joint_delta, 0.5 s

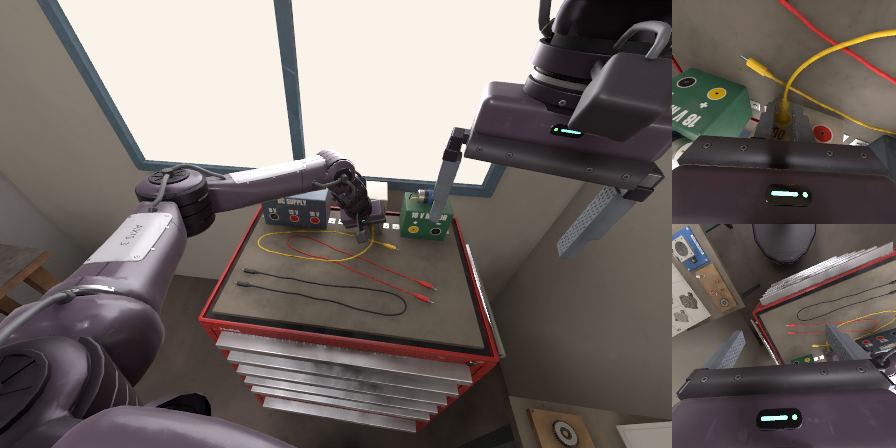R joints 160 13 -114 98 -80 66 165, 375 -32 407, 0 0 -100, 0 100 0, 110. L joints 80 38 -88 75 -55 -12 143, 677 172 49, 45 -20 -87, -27 90 -34, 22. Torso joints 845. Base. Camera 133 36 589, 66 31 -69, 42 -91 0

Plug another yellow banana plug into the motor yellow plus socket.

R499499499499500500499500 L499502500505504495500538 B500500500
